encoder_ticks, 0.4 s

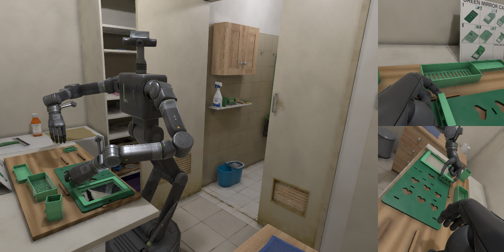R joints 75 48 -83 105 98 -55 -32, 422 -109 1005, 0 0 -100, 14 99 0, 49, tips 15 15 125, 21 79 126, 4 79 125, -12 79 122, -28 82 109. L joints 12 50 -24 100 78 -39 25, 459 212 918, -1 -71 -70, -100 1 0, 39, tips 15 -10 124, 15 -82 125, 6 -46 62, -10 -43 56, -22 -42 51. Torso joints 390. Base. Camera 745 1244 1426, -65 -71 -26, -74 67 3
2902,2598,1102,3240,3161,1417,1686,49,15,15,125,21,79,126,4,79,125,-12,79,122,-28,82,109,2182,2613,1772,3186,2934,1604,2329,39,15,-10,124,15,-82,125,6,-46,62,-10,-43,56,-22,-42,51,390,0,0,2048

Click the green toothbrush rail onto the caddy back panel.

2902,2598,1102,3240,3161,1417,1686,49,15,15,125,21,79,125,4,79,125,-12,78,121,-28,82,109,2181,2612,1771,3182,2935,1608,2314,24,18,-49,115,19,-44,115,6,-45,63,-10,-43,56,-21,-41,51,390,0,0,2048
